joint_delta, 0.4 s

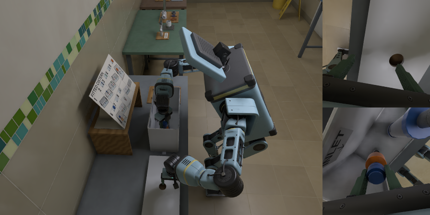R joints 115 -1 -92 89 85 -88 -51, 437 88 187, 0 0 -100, -63 -77 0, 39. L joints 119 82 -119 120 -106 64 -50, 369 420 72, 1 -1 -100, 100 -1 1, 98. Torso joints 371. Base. Camera 338 1028 1264, 8 -71 -70, -100 -8 -4

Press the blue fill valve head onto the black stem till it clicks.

R503500503501503496500513 L445463484455472437513460
